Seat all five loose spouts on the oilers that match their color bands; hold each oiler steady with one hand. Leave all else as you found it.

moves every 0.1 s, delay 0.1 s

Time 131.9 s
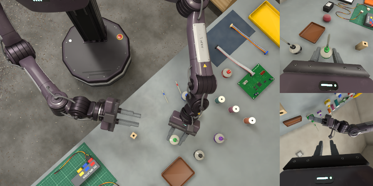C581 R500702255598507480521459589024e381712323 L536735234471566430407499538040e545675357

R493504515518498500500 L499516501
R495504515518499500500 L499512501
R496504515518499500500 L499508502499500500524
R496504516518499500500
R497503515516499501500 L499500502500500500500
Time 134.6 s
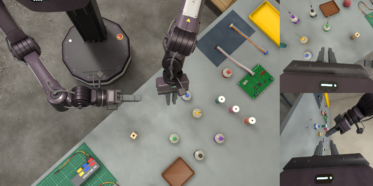C581 R501711275597526500526403499024e385715327 L531720275508584446402497481012e551658382

L486520539508488501500
L489525530507489501500
L493523517505492500500
L497516506504496500500
L499508501
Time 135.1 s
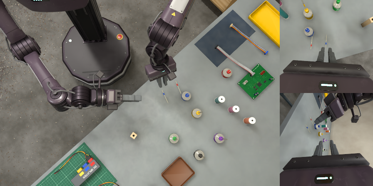C581 R501711275597526500526403499024e385715327 L525730293517590459408500461012e551658383

hold
hold
hold
L501508497
L503518493
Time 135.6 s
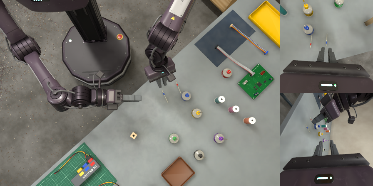C581 R501711275597526500526403499024e385715327 L525732293517591461408500460012e551659382

L503522491
L503520491
L502517493
L502514495
L501510497
